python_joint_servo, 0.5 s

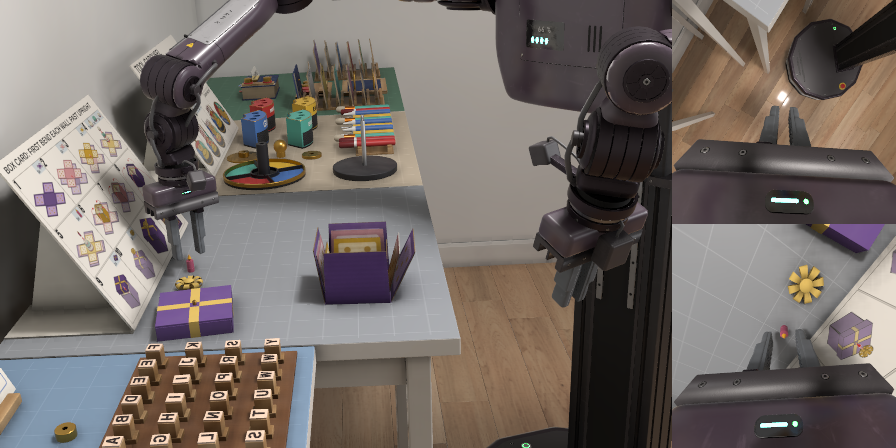R joints 96 60 -124 72 -63 11 22, 500 -474 42, 0 -1 -100, 99 -14 0, 30. L joints 93 59 -102 113 -71 16 39, 401 177 131, -16 -31 -94, -96 29 6, 12. Torso joints 743. Base. Camera 1161 620 568, -63 -69 -37, -72 69 -6
right.servo_j([1.671, 1.040, -2.163, 1.252, -1.103, 0.194, 0.386])
right.gripper.move(0.030)
left.servo_j([1.630, 1.022, -1.788, 1.968, -1.235, 0.280, 0.681])
left.gripper.move(0.012)
torso.move(0.743)
base.move(0.000, 0.000, 0.000)

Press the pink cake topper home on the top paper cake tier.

right.servo_j([1.607, 1.017, -2.160, 1.215, -1.048, 0.196, 0.389])
